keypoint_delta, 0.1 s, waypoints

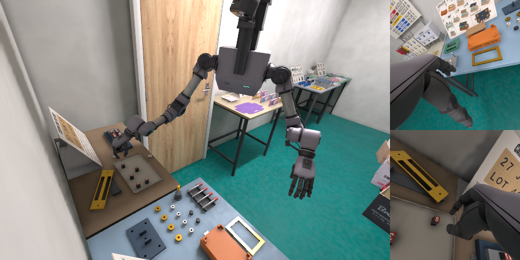R -375 718 860, 0 100 0, -91 0 -42, 10, tips 15 29 124, 22 65 126, 5 43 74, -11 40 66, -27 38 59. L 484 596 586, 0 100 0, 38 0 92, 96, tips 15 12 123, 26 -105 124, 5 -106 125, -16 -106 122, -40 -102 103. Base. Camera 795, 4 51 86, 100 -8 0

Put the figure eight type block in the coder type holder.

R508525477503501505496501500t499500500i500499500m500500500r500500500l500500500 L500500500500500501500500501 B499500500
